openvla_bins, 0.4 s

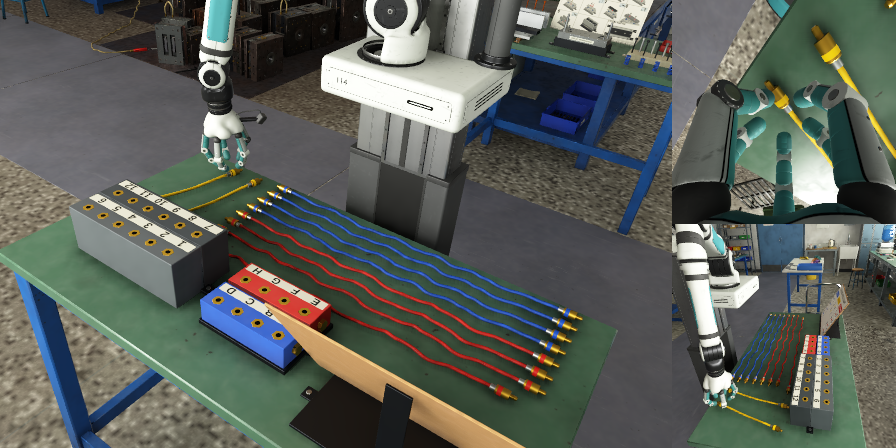R -282 -168 1523, 3 78 63, -75 43 -49, 42, tips 0 -29 146, 28 -9 147, 17 24 147, -17 24 147, -27 -9 147. Base. Camera 798, 6 -82 -57

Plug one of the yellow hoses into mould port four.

130 139 139 128 127 127 68 128 128 128 128 128 128 128 128 128 128 128 128 128 128 128 128 128 128
